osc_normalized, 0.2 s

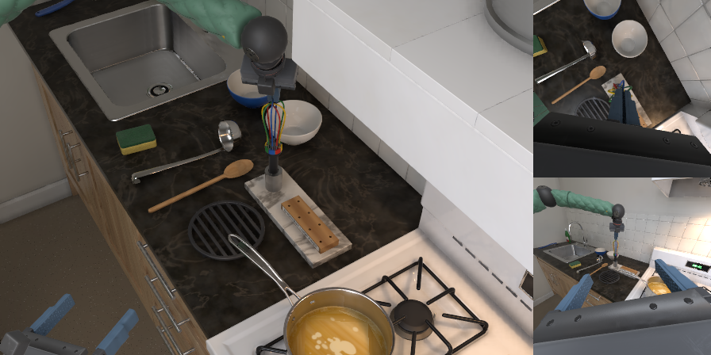R 651 -322 401, 48 87 -10, 85 -44 28, 110. L 930 286 296, 10 36 -93, 97 -26 0, 2. Camera 872 -853 1192, 3 70 -71, 100 -4 -1

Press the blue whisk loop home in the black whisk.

[-0.003, 0.000, 0.001, 0.000, 0.000, 0.000, -1.00, -0.002, -0.001, 0.008, 0.000, 0.000, 0.000, 1.00]
